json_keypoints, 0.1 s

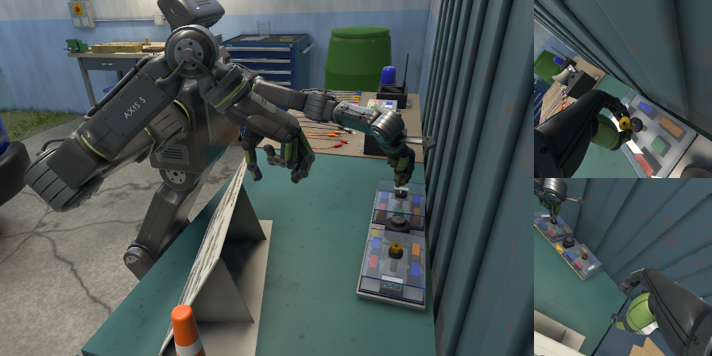R 404 -420 382, 0 0 -100, 97 26 0, 46, tips 15 16 124, 24 77 126, 6 77 125, -10 40 66, -21 39 59. L 618 90 118, -1 -1 -100, -39 -92 1, 19, tips 15 -30 124, 24 -63 125, 7 -64 125, -10 -43 56, -22 -42 51. Base. Camera 569 -922 660, -30 83 -48, 95 31 -5
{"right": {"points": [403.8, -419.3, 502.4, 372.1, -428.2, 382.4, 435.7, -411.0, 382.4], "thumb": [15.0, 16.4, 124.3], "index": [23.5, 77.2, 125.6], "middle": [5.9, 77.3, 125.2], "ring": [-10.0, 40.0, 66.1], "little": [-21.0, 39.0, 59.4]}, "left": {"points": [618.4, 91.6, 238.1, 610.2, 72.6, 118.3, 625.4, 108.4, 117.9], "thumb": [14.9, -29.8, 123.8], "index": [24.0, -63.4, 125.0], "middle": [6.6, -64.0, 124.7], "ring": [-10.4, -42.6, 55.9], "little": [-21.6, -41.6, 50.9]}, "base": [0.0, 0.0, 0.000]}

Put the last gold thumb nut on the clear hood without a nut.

{"right": {"points": [403.6, -419.0, 502.8, 371.8, -427.8, 382.8, 435.4, -410.6, 382.8], "thumb": [15.1, 15.6, 124.3], "index": [23.6, 77.3, 125.6], "ring": [-10.1, 40.3, 65.8], "little": [-20.7, 39.0, 59.6]}, "left": {"points": [623.0, 92.2, 232.0, 618.1, 80.1, 112.1, 626.4, 102.3, 111.9], "thumb": [16.2, -47.1, 117.9], "index": [21.9, -54.8, 122.4], "middle": [6.5, -55.1, 120.8], "ring": [-10.6, -42.9, 55.5], "little": [-20.7, -40.8, 51.7]}, "base": [0.0, 0.1, 0.000]}
